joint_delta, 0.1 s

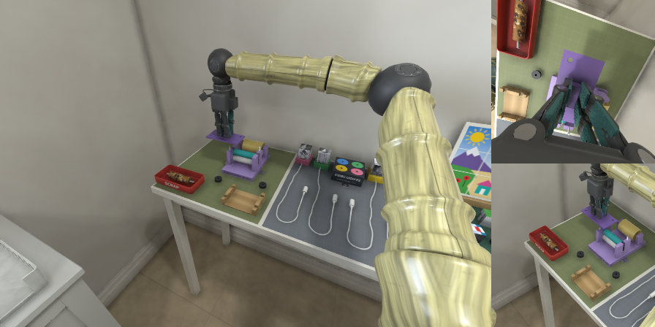R joints 120 43 68 86 111 90 -1, 824 -278 151, 1 0 -100, 64 -77 0, 15. Torso joints 449. Base. Head -25 34. Camera 131 -38 496, 75 -35 -56, -42 -91 0

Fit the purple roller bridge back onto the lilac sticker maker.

R515546490532493509488485 E500500
